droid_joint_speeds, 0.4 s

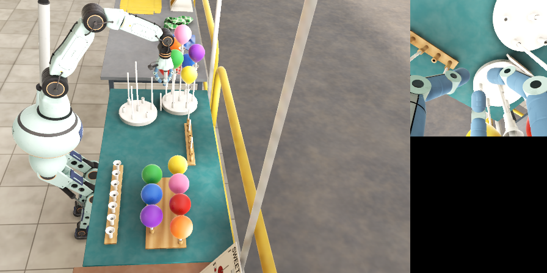R joints -3 19 88 0 64 -85, 501 27 294, -2 1 -100, 4 100 1, 24, tips 0 -20 146, 17 10 147, -17 10 146. Torso joints 252. Base. Camera 143 -1703 1435, 26 72 -65, 96 -27 8

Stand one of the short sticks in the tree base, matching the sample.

[0.12, 0.63, -0.68, 0.01, 0.06, -0.16, 0.83, 0.000, 0.000, 0.000, 0.000, 0.000, 0.000, 0.000, 0.000, 0.000, 0.000, 0.000, 0.000, 0.000]
